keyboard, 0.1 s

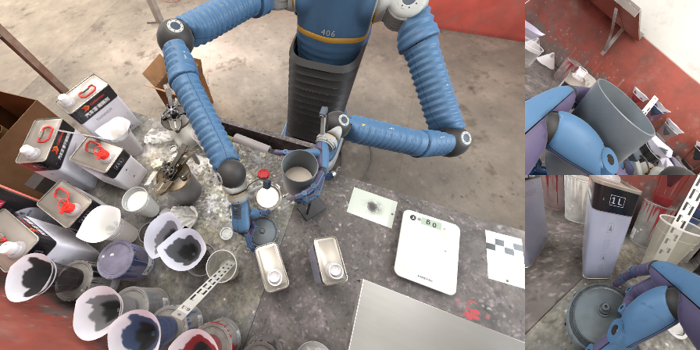R -62 819 196, 44 89 -13, -29 0 -96, 84, tips 15 -27 139, 15 110 142, 7 34 81, -9 31 71. L 23 622 304, -93 5 -37, -37 2 93, 116, tips 15 39 132, 23 -115 140, 6 -115 140, -10 -117 134. Camera 834, -7 89 44, 100 7 0

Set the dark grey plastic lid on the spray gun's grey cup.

R> x1 L> index 0 2 0 middle 0 2 0 ring 0 2 1
